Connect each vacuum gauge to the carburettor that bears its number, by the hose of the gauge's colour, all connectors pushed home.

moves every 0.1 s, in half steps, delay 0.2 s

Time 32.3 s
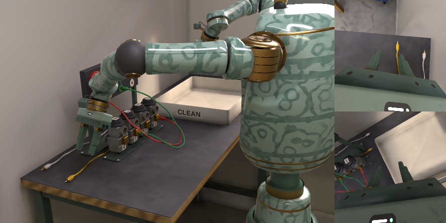C520 R528603655464588531566500575045e603543683 L428641531474587459416500554047e476559498

R521500519 L474526481500488500500
R511500510 L484514489501494502500
R504500505 L494504496
R503500501
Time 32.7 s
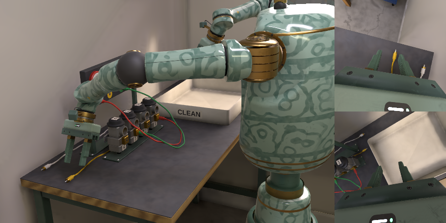C520 R533603660465588531566500575045e611545684 L422647526480587456410500543047e476565502

hold
hold
hold
L493514503
L484532507500500500482
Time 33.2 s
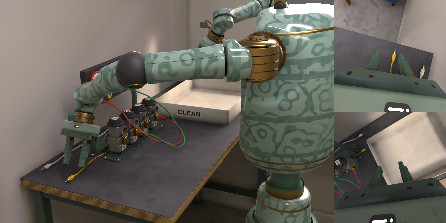C520 R533603660465588531566500575045e612546684 L422647526479587456410500543047e476565502

L478546510
L480550509
L488542507
L495530502
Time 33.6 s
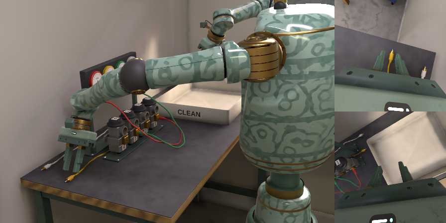C520 R533603660465588531566500575045e612546684 L418654528479587456409500542029e477570507

L498516501
hold
hold
L502498499500500500472
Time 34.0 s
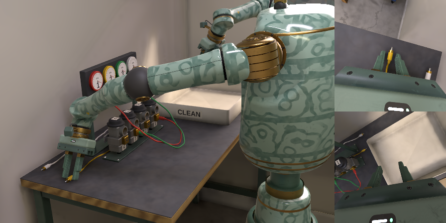C520 R533603660465588531566500575045e612546684 L417660528479587456410500543029e479577512

hold
hold
hold
hold
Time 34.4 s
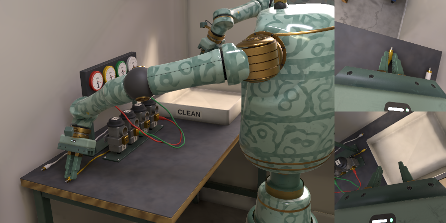C520 R533603660465588531566500575045e612546684 L417660528479587456410500543012e479577512

hold
L494486481
L487472460
L490456432500502500500
L501446412
L516446401500506500500
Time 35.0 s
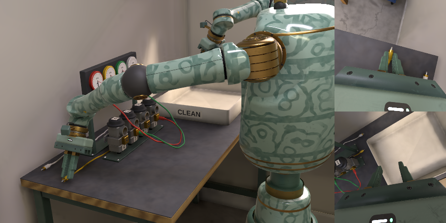C520 R533603660465588531566500575045e612546684 L415654521478587456410500543012e477572504

L530448399499510498500
L538452403499510498500
L541452404499510498500
L543452403500512500500
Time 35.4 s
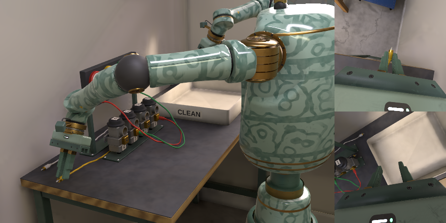C520 R533603660465588531566500575045e612546684 L420643500476587458413500549012e478560478

L544452402500512500500
L544454402499510498500
L543452403499510498500
L541454404497512499500e587520403
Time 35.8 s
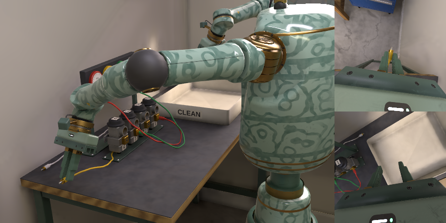C520 R533603660465588531566500575045e612546684 L429633480472588460417499556012e490554454

L543452403497512499500
L544454400498512501500
L542452401500512500500
L542452401497510499500
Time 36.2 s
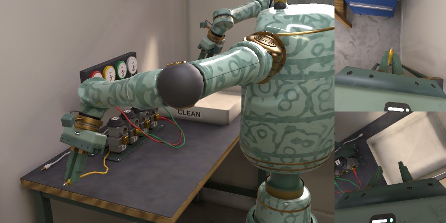C520 R533603660465588531566500575045e612546684 L438623461469588463423499563012e509560435

L542452401497510499500e591540458
L543454403497510499500e588524466
L541456408497510499500e580508474
L531464425498508501500e564496481
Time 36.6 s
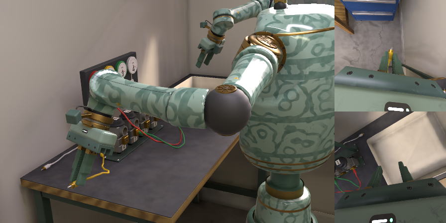C520 R533603660465588531566500575045e612546684 L447613441466588466428499570012e529568425

L521476449500506500500e543488488
L510488474e517488495
L502494490e504492498
Le498498501
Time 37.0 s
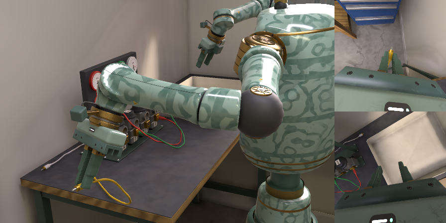C520 R533603660465588531566500575045e612546684 L452608429464587467431500573012e538567423

hold
hold
hold
hold
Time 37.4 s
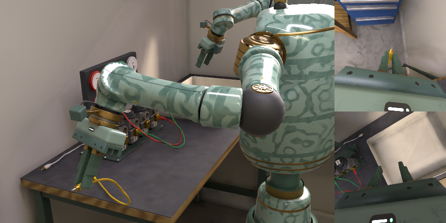C520 R533603660465588531566500575045e612546684 L452608429465587467431500573012e539566422

L501498523500502500500
L505498550500506500500
L507496582500514500500
L509494605500518500500e473496508
L509494616500522500500e461496511
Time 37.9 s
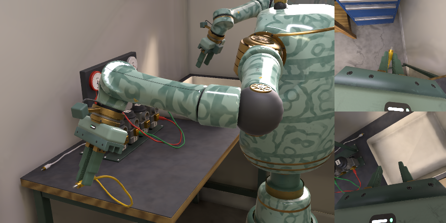C520 R533603660465588531566500575045e612546684 L452608434464587467433500574012e538566423

L508496619500522500500e452492515
L508496619500522500500
L508494619500522500500
L508496619502522499500
